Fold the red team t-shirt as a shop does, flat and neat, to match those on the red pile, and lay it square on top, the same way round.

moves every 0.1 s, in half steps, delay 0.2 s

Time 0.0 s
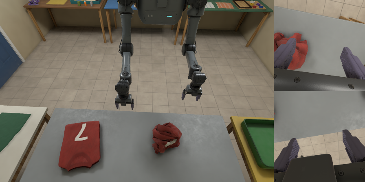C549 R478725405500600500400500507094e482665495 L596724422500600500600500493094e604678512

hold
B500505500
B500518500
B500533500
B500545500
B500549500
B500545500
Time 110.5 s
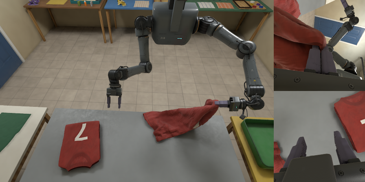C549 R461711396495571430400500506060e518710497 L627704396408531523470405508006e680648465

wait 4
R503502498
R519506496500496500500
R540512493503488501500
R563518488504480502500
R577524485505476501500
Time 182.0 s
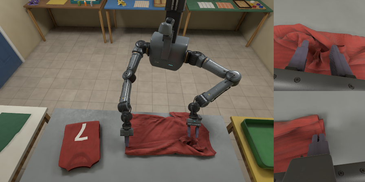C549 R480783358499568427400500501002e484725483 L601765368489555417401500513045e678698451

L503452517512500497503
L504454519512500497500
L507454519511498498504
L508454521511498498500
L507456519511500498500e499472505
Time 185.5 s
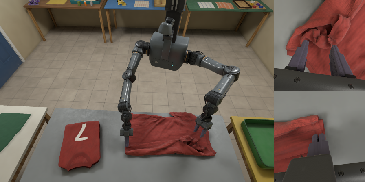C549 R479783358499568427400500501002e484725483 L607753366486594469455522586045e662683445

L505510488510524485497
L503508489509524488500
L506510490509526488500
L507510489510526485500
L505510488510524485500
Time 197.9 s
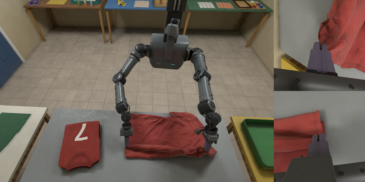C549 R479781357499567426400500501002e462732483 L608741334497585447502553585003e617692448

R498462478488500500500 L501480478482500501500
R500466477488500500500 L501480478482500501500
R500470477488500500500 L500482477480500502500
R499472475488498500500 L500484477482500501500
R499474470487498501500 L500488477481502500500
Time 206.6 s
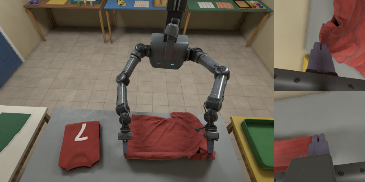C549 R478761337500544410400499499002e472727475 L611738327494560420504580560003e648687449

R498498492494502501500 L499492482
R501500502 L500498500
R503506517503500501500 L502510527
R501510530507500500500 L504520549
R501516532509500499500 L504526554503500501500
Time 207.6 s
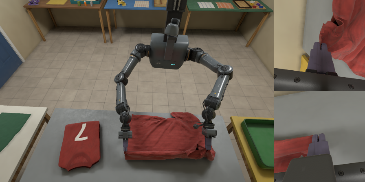C549 R479765343500549413400500500002e466730479 L611745338495561421504579561003e659687452

R501520521509500499500e489498504 L502540538504500500500
R501520521509500499500 L504538537504500500500e518502508
R501520521509500499500 L502538538
R501520521509500499500 L501538537503500501500
R502520520510500501500 L501540537504500500500
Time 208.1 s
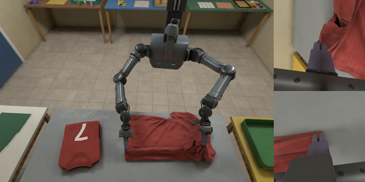C549 R479771349500556417400500500002e463731481 L612756349495563423504577563003e666689455

R501520518510500501500 L503538536504500500500
R501520518509500499500 L503538536504500500500
R501522521507500500500 L503540536504500500500
R501522521507500500500 L501542537504500500500
R501522521509500499500 L501542537504500500500
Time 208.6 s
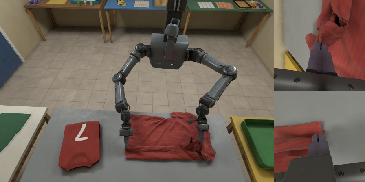C549 R479776355500563422400500499002e462732483 L613767359495567426504575567003e670692456

R500522519509502499500 L502540534504500500500
R500522516510502501500 L502540531
R501516513507500500500 L501532525503500501500
R502512511504500500500 L501522518
L501514509502500499500
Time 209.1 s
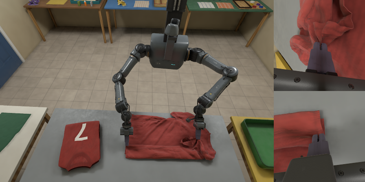C549 R480782360500569427400500500002e461733484 L613777368495569428504572569003e673696457

hold
R500500500
L500498500
hold
hold
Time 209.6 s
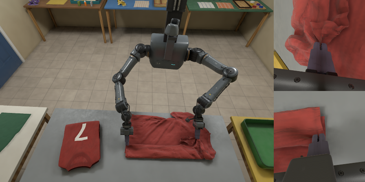C549 R480783360500569428400500500002e461733484 L613779369495570428504572569003e673696457

hold
hold
hold
hold
R498500501500500500524 L500500500500500500523
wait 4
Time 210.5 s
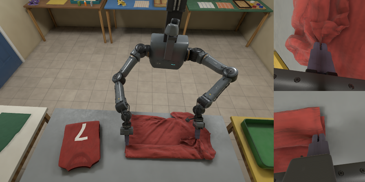C549 R480783360500569428400500500002e461733484 L613779370495569428504572569014e673696457

hold
hold
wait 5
R499496503 L500496504
R498490508 L501490509
R495484512 L501482513
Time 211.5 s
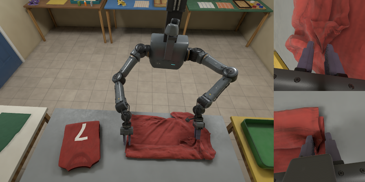C549 R480783360500569428400500500026e461733484 L613779370495570428504572569026e674696457

R495480515 L501478518
R493476516 L501476518
R493478516 L499476517
R494482513 L499482514
R496488509 L502486511
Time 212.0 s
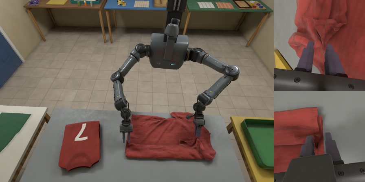C549 R478778364500569428400500500026e456732487 L614773374495569428504572569026e677693460

hold
R500498500
hold
hold
L498500501
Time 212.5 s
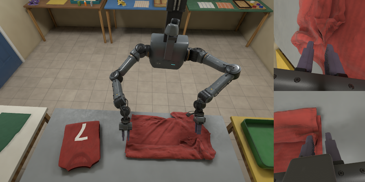C549 R478775366500569428400500500026e455732488 L614771376495569428504572569026e678692460

R500494500e497488499 L500494500e497488499
R500484500e497476499 L500484500e498478501
R500472500e498470501 L499472498e500470500
R500462500e500464500 L499462498e500462500
R500454500e500458500 L500454500e501458502
R500450500e499454498 L500448500e502454503
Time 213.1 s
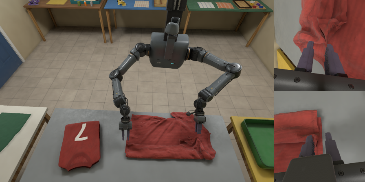C549 R478771366500569428400500500026e455725488 L614766376495569428504572569026e677686460

R500454500e500458500 L500454500e501458502
R500458500e500460500 L500458500e501460502
R500462500e500460500 L500462500e500460500
R499460498e500460500 L500462500e500460500
R500462500e500462500 L500464500e500462500
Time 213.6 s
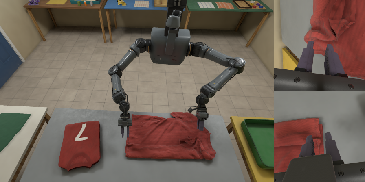C549 R478758366500569428400500500026e455714488 L614753376495569428504572569026e677674461

R500462500e500462500 L500462500e501462502
R500464500e500462500 L500462500e500462500
R500460500e500462500 L500460500e500460500
R500462500e500462500 L500464500e500462500
R500464500e500462500 L500464500e500462500
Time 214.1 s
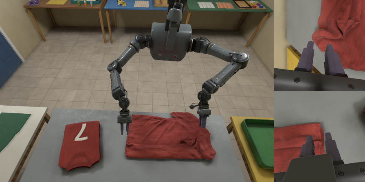C549 R478747366500569428400500500026e455703488 L614743376495570428504572569026e677663461

R500464500e500462500 L500464500e500462500
R500462500e500462500 L500460500e500462500
R500462500e500462500 L500462500e501462502
R500462500e500462500 L500462500e500462500
R500462500e500462500 L500462500e500462500
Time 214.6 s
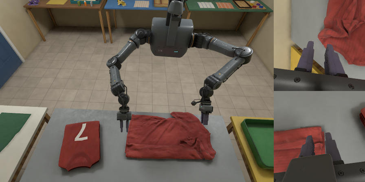C549 R478736366500569428400500500026e455692488 L614732376495569428504572569026e677653461

R500466500e500464500 L500468500e500464500
R500476500e501468502 L500478500e499470498
R500490500 L500488500e498484497
hold
hold
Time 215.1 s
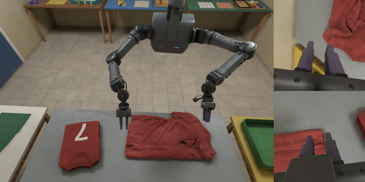C549 R478728366500569428400500500026e455683488 L614724376495569428504572569026e677644460

hold
hold
R499500503500500500503 L498500501500500500503
R500506516507500500500 L490504503504502500500
R500516535514500501509 L480506510512502500506
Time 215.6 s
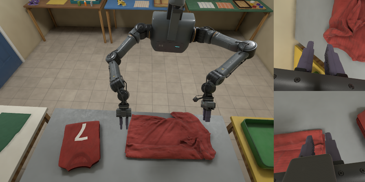C549 R478728366500569428400500500026e455684488 L614724376496570428504572569026e677644460

R502524555519502500500 L467510515518500499500
R503532572525504499506 L458514520524500497510
R505536579530504499500 L455516522527500498500
R503534580530502499506 L458514523527500498504
R503534580530502499500 L458514523525500499500
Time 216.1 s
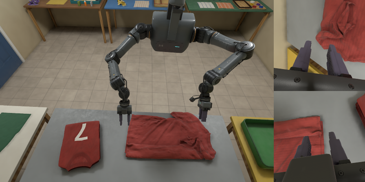C549 R479734380499581441400500502040e452684491 L606726380496580440506560580036e667643455

R503536580530502499505e497494499 L456514524525500499504
R505536579530502499500e493484500 L455514522527500498500
R503534580531504500506e492476498 L455512522525500499504
R503532580531504500500e490472499 L458514523524500497500
R505532579530502499503e492474498 L459514522524500497500
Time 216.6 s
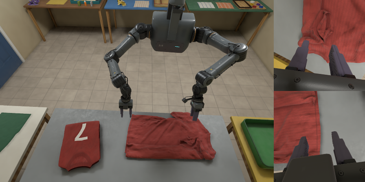C549 R480744402499594465400500504057e450682492 L593730386497592462506539592048e653643450

R503526563525502499500e493474497 L464510517521500499500
R502518546518502499500e495480499 L475506513514500501500
R503508524509502499500e497490499 L490502506
Re499494498 L497500502502500499503
L500500500
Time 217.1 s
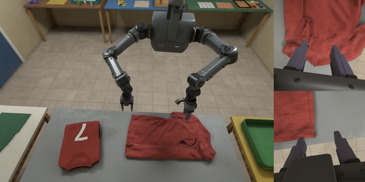C549 R480751419499599485400500507060e448677492 L584733391498598479507521597048e642644447

hold
hold
hold
hold
hold
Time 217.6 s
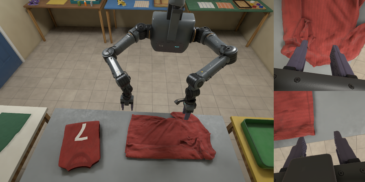C549 R481751419499599486400500507060e448676492 L584733391498598479507521598051e642644447

L510504494
L524510486502500499496
R500500500 L535518477
L541522471503498501493
L545526471
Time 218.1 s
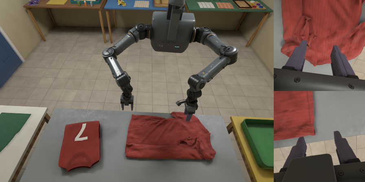C549 R481751419499599486400500507060e448676492 L589735388499598480507520598047e643646447

L544526472
L540528474503500501500
L537530476503498501496
L535532477
L533534478502500499497
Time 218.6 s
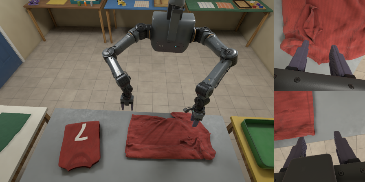C549 R481751419499599486400500507060e448676492 L600743380499598482505518598040e645651447

L530534480
L525534483503498501500
L523536484
L521538485502498499495
L518538487
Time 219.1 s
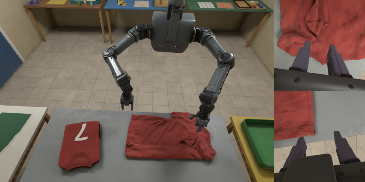C549 R481751419499599486400499507060e448676492 L608753375499599485505515599037e643657446

L513538490
L514538492503498501500
L510540494
L506544494
L506546494
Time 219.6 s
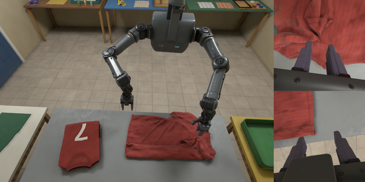C549 R481751419499599486400499507060e448676492 L612764372499599487503513599032e637666446

L504548495
L502550496
L503552498
L502550499
L500538500
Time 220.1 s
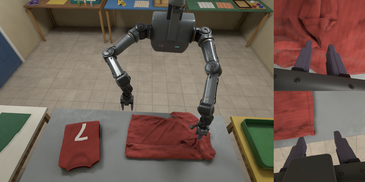C549 R481751419498599486400499507060e448676492 L614778371499599487503513599032e628677448

L497526499
hold
L500504500
hold
hold
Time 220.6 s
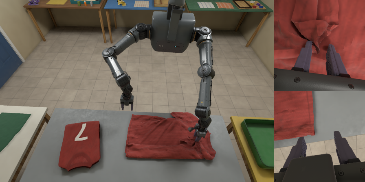C549 R481751419499599486400499507060e448676492 L613784371499599486503514599032e623684450

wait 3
L502500499500500500492
hold
L499500498500500500486
hold
L499500498500500500494
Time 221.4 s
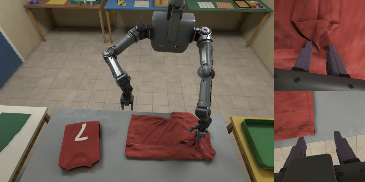C549 R481751419499599486400500507060e448676492 L614784371499599486503514599021e622685450

hold
L501502497500500500496
hold
L499500498500502500495
hold
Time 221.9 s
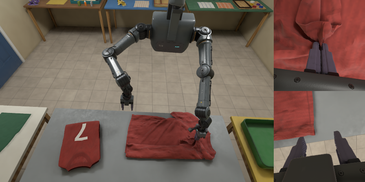C549 R481751419499599486400500507060e448676492 L614784370499599486503514599005e621686451

L499500498
hold
hold
hold
hold
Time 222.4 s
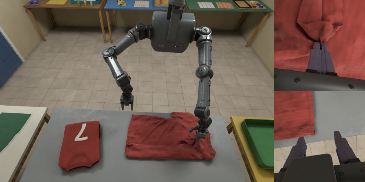C549 R481751419499599486400500507060e448676492 L613784370499599486504514599002e620686451

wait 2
L502492499498498501500
L502480499498496501500
L501468497498494501500
L496462498498494501500
L493462500498494501500
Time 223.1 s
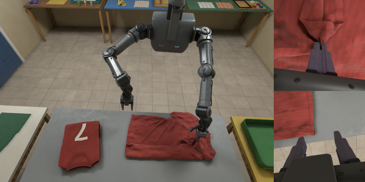C549 R481751419499599486400500507060e448676492 L613780370499599485501515599002e625681449

L491466501498492501500
L493474500498492501500
L491482501498492501500
L489490502497490502500
L486494504495488503500
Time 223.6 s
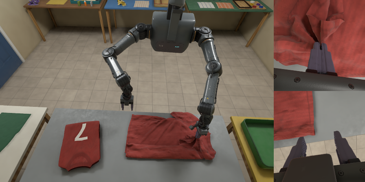C549 R481751419499599486400500507060e448676492 L611772370499599483494517598002e632673447

L486498511495484503500
L481500518496482505500
L479500524494482506500
L480500526493482504500
L484502524493478504500
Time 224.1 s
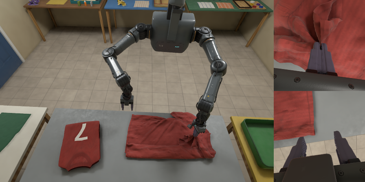C549 R481751419499599486400500507060e448676492 L607771374498598478479521595002e641672447

L486506520491476505500
L489512516491474505500
L490518515493472504500
L491524512493472504500
L493528511490474503500
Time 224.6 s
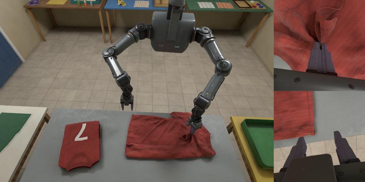C549 R481751419499599486400500507060e448676492 L603774379500596471456526586002e647674449

L496526509492480502500
L499518505495484503500
L499510503
hold
hold
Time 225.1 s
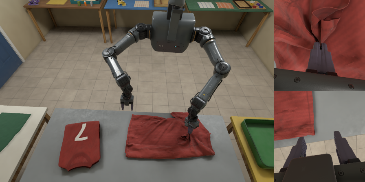C549 R481751419499599486400499507060e448676492 L602779381503594466441530575002e647678450

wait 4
L498502501497496499500
L498504501497494499500
L497508502496490500500
L497510502494488501500
L497512502494488501500
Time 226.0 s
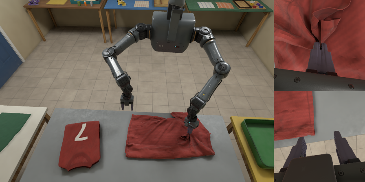C549 R481751419499599486400499507060e448676492 L602780381505593464439531573002e647679450

L497510502494488501500
L497508502496490500500
L498506501497492499500
hold
hold
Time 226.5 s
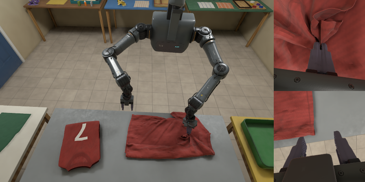C549 R481751419499599486400499507060e448676492 L601783382508592460432534565002e646682450

hold
hold
L500500500500500500524
hold
hold
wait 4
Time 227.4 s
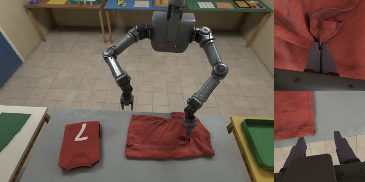C549 R481751419499599486400500507060e448676492 L601783382509591460431534564021e645682450

hold
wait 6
L499488505
L498472513
L497454518499500503500
L495444524499500503504
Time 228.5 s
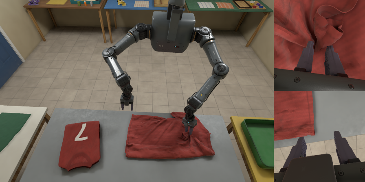C549 R481751419499599486400500507060e448676492 L601780383509591460431534564026e647680450

L495442526503508498500
L488444526507518496509
L483446526510526497500
L484448528511528496506
L482448529511528496500
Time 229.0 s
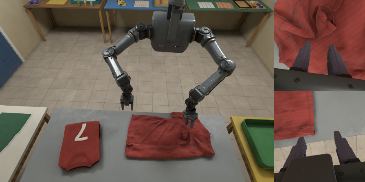C549 R481751419499599486400500507060e448676492 L598764390504593463440532573035e654672450

L477448528511528496505
L474450527510528494500
L472450528510528494506
L471450529511528496500e487458494
L469452530511528496505e480452493
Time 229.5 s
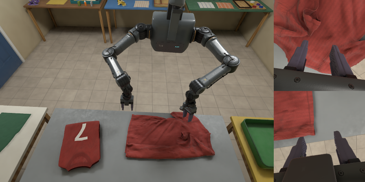C549 R481751419499599486400500507060e448676492 L592750398500596471464527589052e654663449

R500500500 L467454527511528496500e471446494
L466458525511528496503e469446495
L472466524509522495500e473456497
L479474515505516497500e478462499
L489490509e488480500
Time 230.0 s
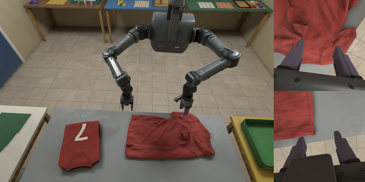C549 R481750419499599486400500507060e448676492 L583737406498598481489519598060e648649448

hold
hold
hold
L503506489502502499497
L506514478502504499500
L507522468503504501500
